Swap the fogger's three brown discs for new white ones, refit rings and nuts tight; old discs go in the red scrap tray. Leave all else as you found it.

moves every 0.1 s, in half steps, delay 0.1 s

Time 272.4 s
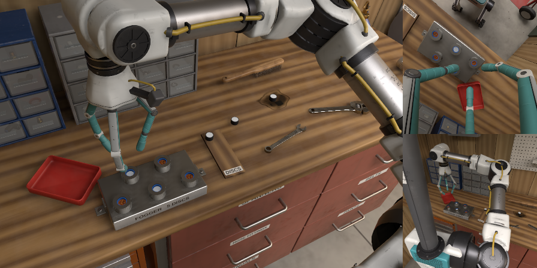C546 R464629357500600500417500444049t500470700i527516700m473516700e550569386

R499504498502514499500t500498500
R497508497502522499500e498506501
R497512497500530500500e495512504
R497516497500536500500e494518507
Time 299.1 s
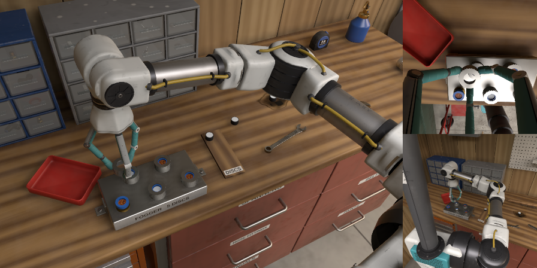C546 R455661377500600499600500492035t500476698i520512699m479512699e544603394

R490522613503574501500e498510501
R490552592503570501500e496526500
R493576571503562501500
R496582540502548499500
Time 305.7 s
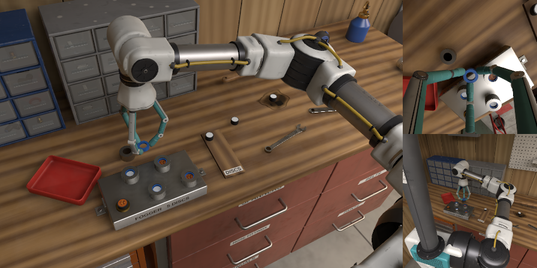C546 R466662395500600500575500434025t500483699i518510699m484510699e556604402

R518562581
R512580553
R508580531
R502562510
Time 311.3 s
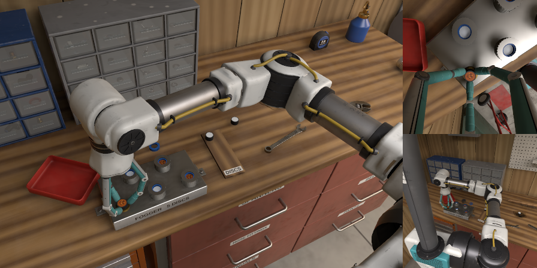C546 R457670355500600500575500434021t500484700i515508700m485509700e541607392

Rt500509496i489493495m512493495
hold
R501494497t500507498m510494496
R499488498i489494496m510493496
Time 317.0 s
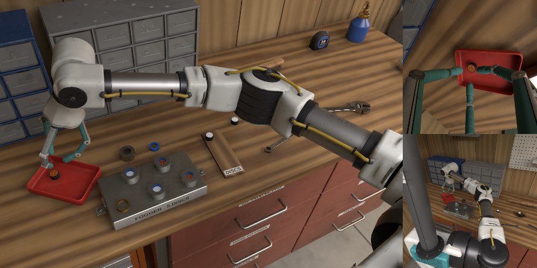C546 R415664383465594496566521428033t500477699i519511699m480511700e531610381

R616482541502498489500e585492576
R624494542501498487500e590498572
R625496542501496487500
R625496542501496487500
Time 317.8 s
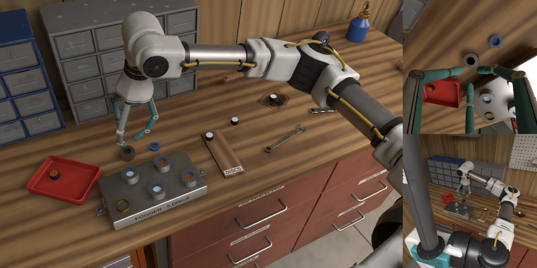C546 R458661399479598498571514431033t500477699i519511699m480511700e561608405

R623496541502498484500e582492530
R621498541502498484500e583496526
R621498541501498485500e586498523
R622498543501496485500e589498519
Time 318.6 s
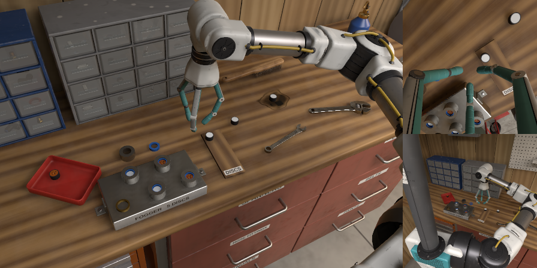C546 R501662415495600500574504433033t500477699i519511699m480511700e594607414

R541544512501498491500
R516530502
hold
hold
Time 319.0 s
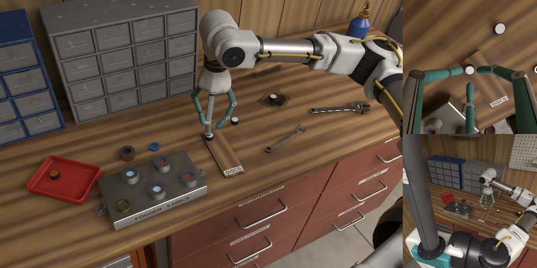C546 R509669418499600500575500434033t500477699i519511699m480511700e600610415

hold
R499498498
hold
hold
R497498499
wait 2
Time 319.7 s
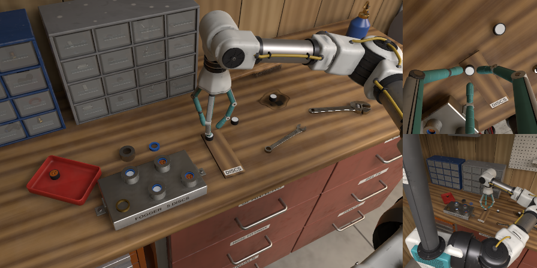C546 R509670418500600500575500434033t500477699i519511699m480511700e600610415

hold
hold
R500510496
R500524496
R500532496
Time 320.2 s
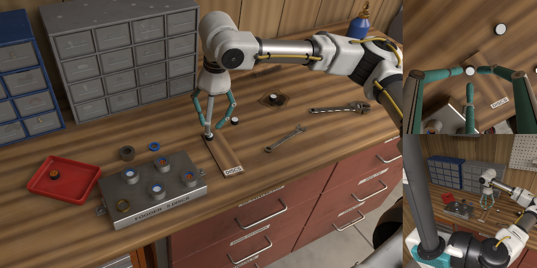C546 R509671418500600500575500434033t500477699i519511699m480511700e600611415

R500532496
R499526496
R499520496
hold
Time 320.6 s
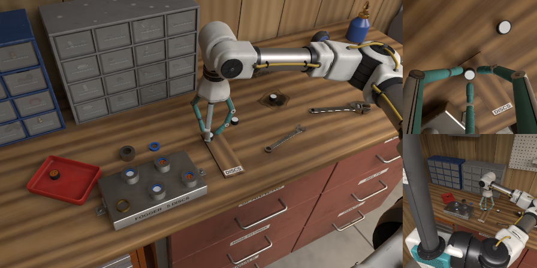C546 R509676418500600500575500434033t500477699i519511699m480511700e601614415

hold
hold
Rt500504500i496498500m504497500
hold
Rt500504500i496498500m504498500
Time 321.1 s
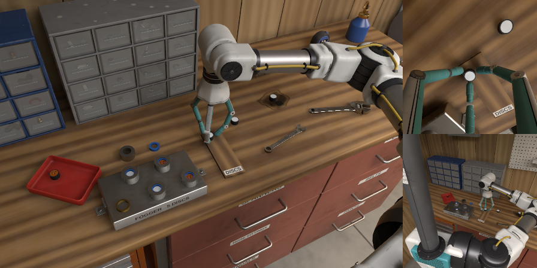C546 R509677418500600500575500434027t500480699i517510699m483510700e601614415

Rt500504500i496498500m505498500
Rt500504500i496498500m505498500
Rt500501500i498499499m502499499
Rt500504498i493496497m507496497
Rt500507497i489493495m511494495
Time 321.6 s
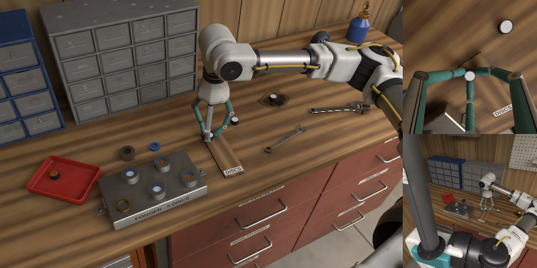C546 R509677418500600500575500434021t500483700i515509700m485508700e601614415

R501496497i490494496m510494496
R501490497
R499482498
R499476496
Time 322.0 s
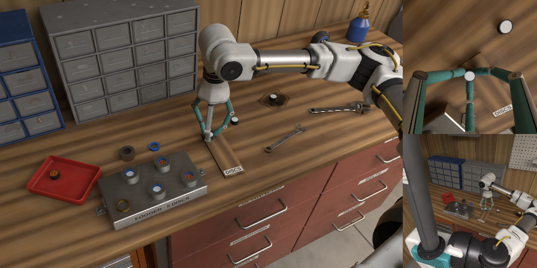C546 R509677418500600500575500434020t500483699i514508699m486508699e601614415

R499478496
hold
R499492498
hold
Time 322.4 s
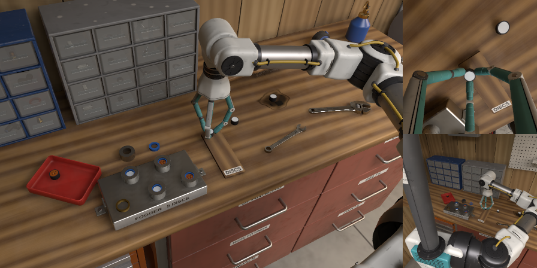C546 R509674418499600500575500434020t500483699i514508699m486508699e601613415

hold
hold
R497478493
R492458486
R478436470e471464498
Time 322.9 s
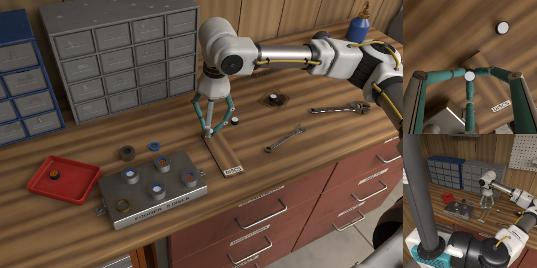C546 R509673418500600500575500434020t500483699i514508699m486508699e600613415

R462432450499500498500
R440446429
R428468412
R420486402
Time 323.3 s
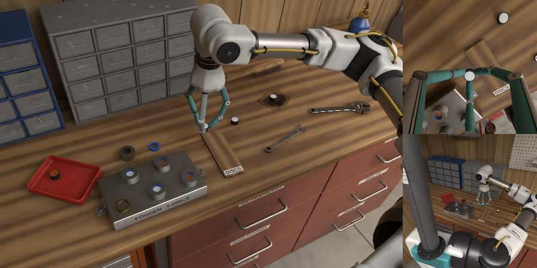C546 R503663411500600500575500434020t500483699i514508699m486508699e593606414

R418494399e414490482
R417496397
R417498397
R418498399
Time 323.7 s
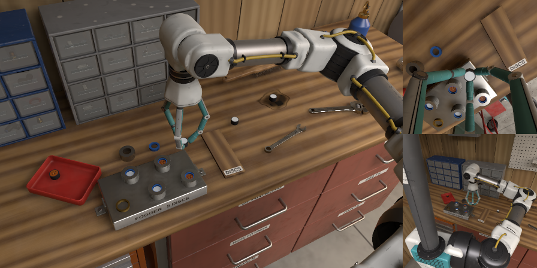C546 R489661394501600500575500434020t500483699i514508699m486508699e578604411

R418498399
R418498399e408490456
R417498397
R418500399501500502500
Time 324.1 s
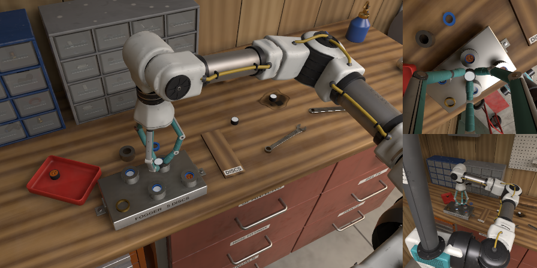C546 R475661376501600500575499434020t500483699i514508699m486508699e560603404

R420504402
R432514419
R450524438
R473530463
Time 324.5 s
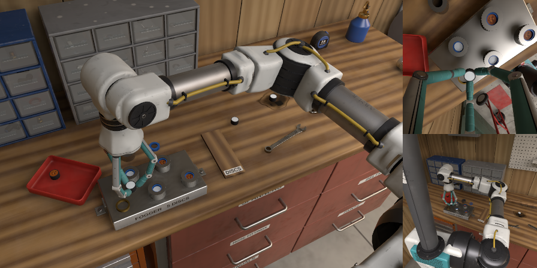C546 R461662360500600500575500434020t500483699i514508699m486508699e545603394

R489530483
R498524494
R500518496
R501514497
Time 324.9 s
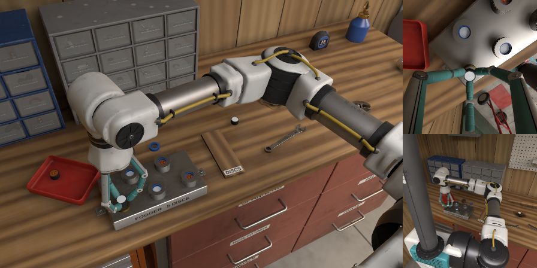C546 R458667355500600500575500434020t500483699i514508699m486508699e541606392

R499514498t500505499i493496498m507496498
Rt500502499i498498499m502499499
Rt500499500i501500500m499500500
Rt500499500i501501500m499501500
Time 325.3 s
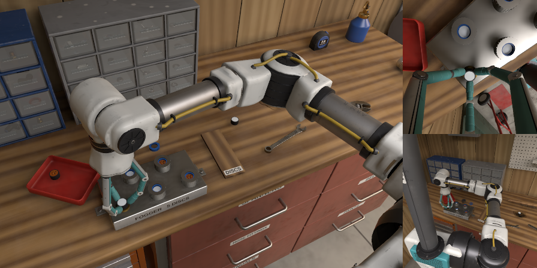C546 R458670355500600500575500434020t500483699i514508699m486508699e542607392

Rt500498500i501501500m499501500
Rt500498500i502501500m498501500
Rt500497500i502501500m498501500
Ri503502500m497502500
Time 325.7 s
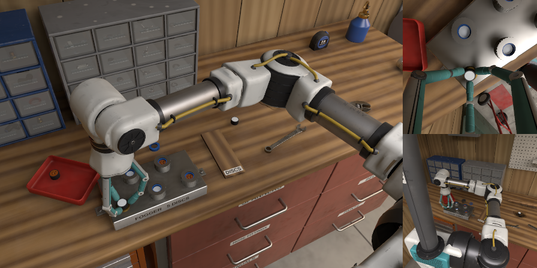C546 R458670355500600500575500434025t500481699i516509699m484509699e542607392

Rm497502500
Rt500499501
hold
hold
R502482499t500496500i503502500m497502500
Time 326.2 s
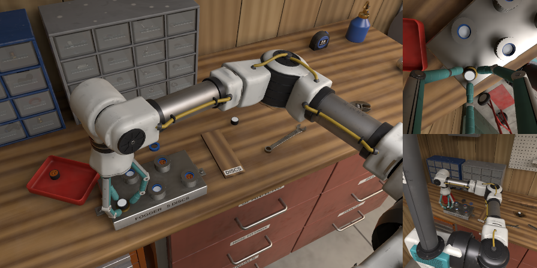C546 R458670355500600500575500434032t500478700i519511699m480511699e541607392

R502464506
R507450529e514470509
R513452557
R520464586
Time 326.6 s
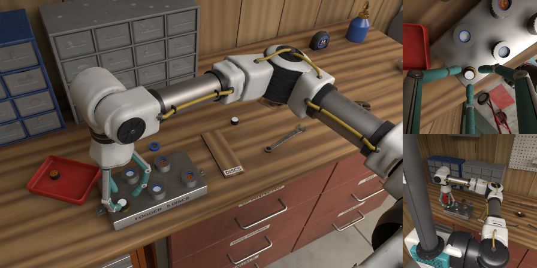C546 R458664358500600500575500434039t500474700i522513699m478513699e542605392

R526480606
R529490615
R531496619
R529498620
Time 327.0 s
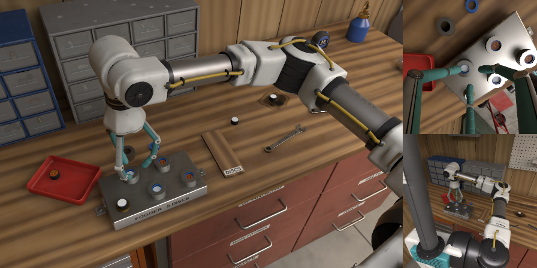C546 R463661377500600500575500434039t500474700i522513699m478513699e550603398

R528500618e542500525
R525508610
R524520602
R520544585
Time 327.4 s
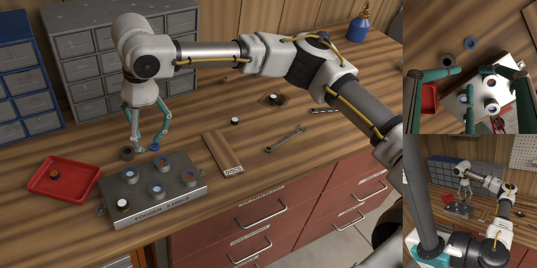C546 R468662398500600499575500434039t500474700i522513699m478513699e558603403

R516564564
R511566539
R505554518
R501532504
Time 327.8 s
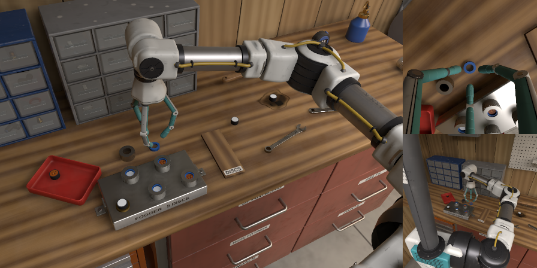C546 R470672409500600499575500434039t500474700i522513699m478513699e562609405

hold
hold
hold
R499512496
R499526496
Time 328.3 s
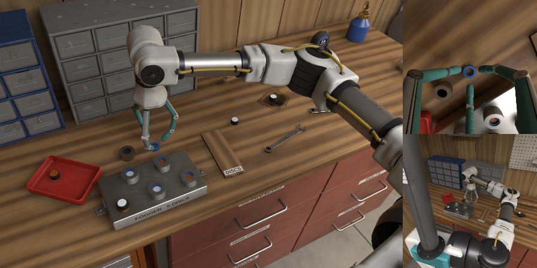C546 R470675409500600500575500434039t500474700i522513699m478513699e562611405

R499532496
R499524496
R501512497
R501504497
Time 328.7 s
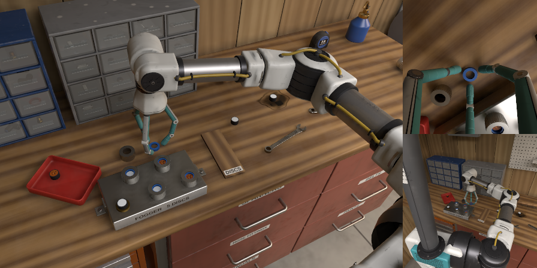C546 R470680409500600500575500434039t500474700i522513699m478513699e562614405

hold
Rt500503500i498499500m502499500
Rt500505500i496498500m504498500
Rt500505500
Rt500505500i497498500m504498500
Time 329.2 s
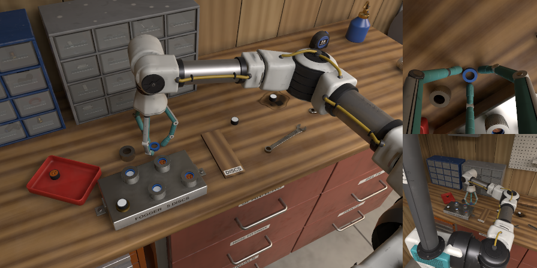C546 R470681409500600500575500434035t500477700i520512699m479512699e562614406

Rt500505500i497498500m504498500
Rt500505500i497498500m504498500
Rt500501500i500499500m501499500
Rt500505498i494496498m506496498
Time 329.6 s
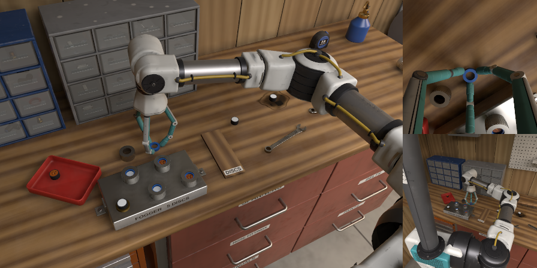C546 R470681409500600500575500434027t500481700i517510699m483511700e562614406

Rt500508497i489494496m510493496
hold
hold
R499494496m509494497e497492499
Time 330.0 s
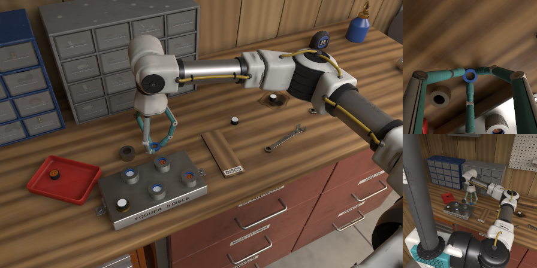C546 R470681409500600500575500434025t500482699i516510699m483510699e562614406

R499488496
R499480498
R501476497
R499480498
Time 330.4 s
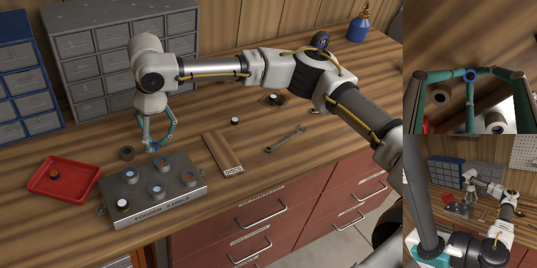C546 R470679409500600500575500434025t500482699i516510699m483510699e562613405

hold
R499494496
hold
Ri491494497m510495497
R501494497
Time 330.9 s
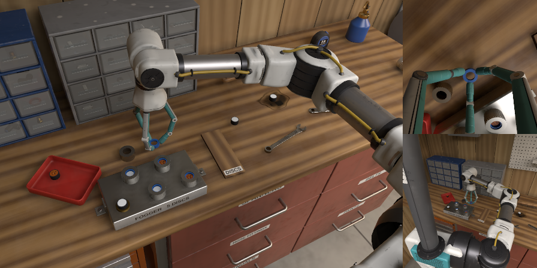C546 R470677409500600500575500434025t500482699i516510699m483510699e562611405

R500478496
R498458490
R494432472
R488418451
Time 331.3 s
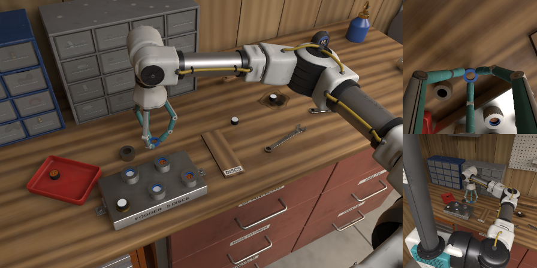C546 R470674409500600500575500434025t500482699i517510699m484510699e562610405

R482426425
R477450408e469470482
R473474390
R472488382
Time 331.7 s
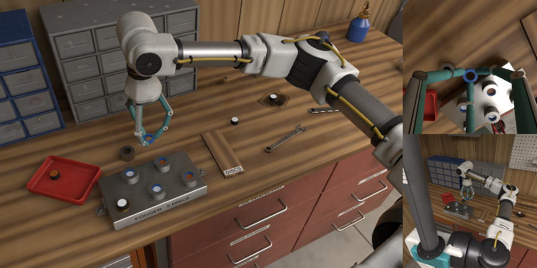C546 R468662398500600500575500434025t500482699i517510699m484510699e559604403

R469496375i490495497m509494497
R469498375
R469500375
R470502379e450498464
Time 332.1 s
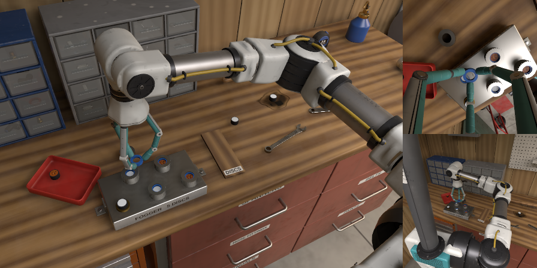C546 R462661378500600500575500434025t500482699i517510699m484510699e551603398

R473508392e455500466
R479516412e463504471
R489524444
R496528472
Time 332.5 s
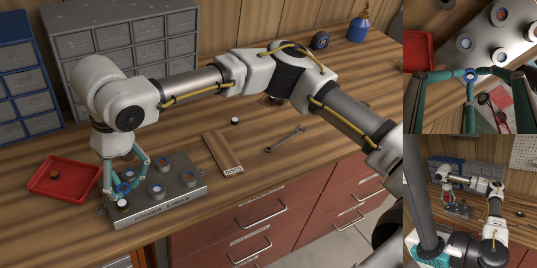C546 R458663359500600500575500434025t500482699i517510699m484510699e542602392

R499524492498500501500
R499518498
R499514498500500500500
R501512497
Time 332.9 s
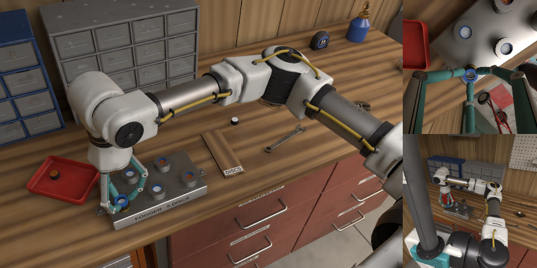C546 R457667355500600500575500434025t500482699i517510699m484510699e541605392

R501508497
hold
hold
hold
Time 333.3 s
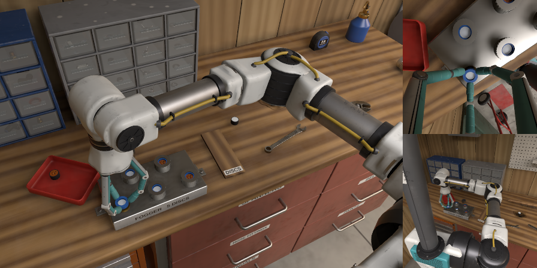C546 R457669355500600500575500434025t500482699i516510699m484510699e541606392

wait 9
Rt500505499i492496498m508496498
Rt500502499i497499499m503498499
Rt500499500i501500500m499500500
Rt500499500i501500500
Rt500498500i501501500m499501500
Rt500498500i502501500m498501500
Rt500495500i504502500m496502500
Rt500495500
hold
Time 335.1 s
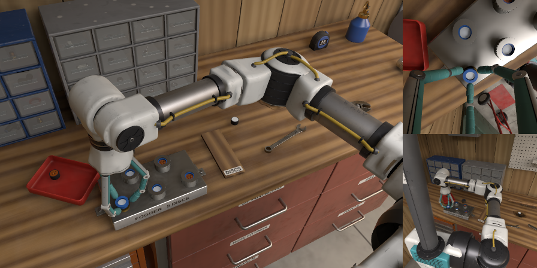C546 R457669355500600500575500434035t500477699i521512699m479512699e541606392

hold
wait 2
R498480505t500495500i504502500m495502500
R498462516
R493454550m497502500
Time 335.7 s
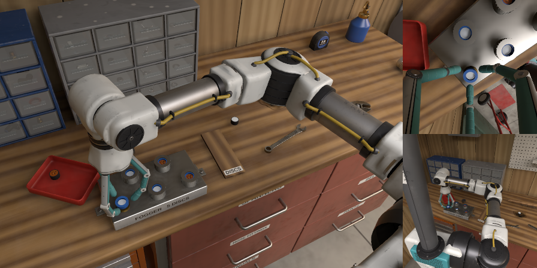C546 R457667356500600500575500434044t500471699i524514699m475514699e541606392

R491460583
R488474614
R489486628e518492512
R488496631e512494508
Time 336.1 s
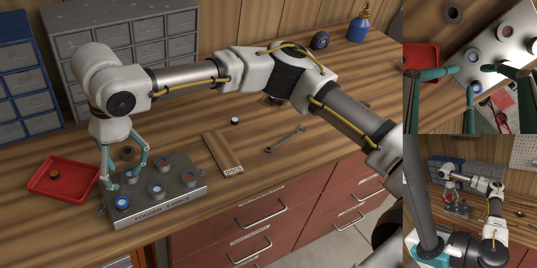C546 R456661371500600500575500434048t500470699i526515699m474515699e544603393

R488504629
R488524618
R489544599
R494554567
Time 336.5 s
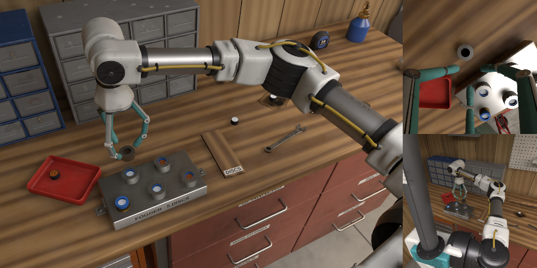C546 R453664394500600499575499434048t500470699i526515699m474515699e545603394

R497552536
R499534513
hold
hold
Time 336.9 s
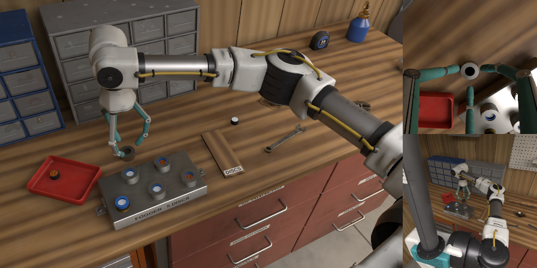C546 R453672401500600500575500434048t500470699i526515699m474515699e544608394

hold
hold
hold
R500512496
R499526496
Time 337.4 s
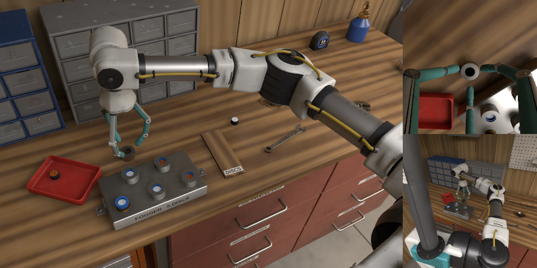C546 R453672401500600500575500434048t500470699i526515699m474515699e545608394

R499538496
R499536498
R501528497
R501520497e499506498
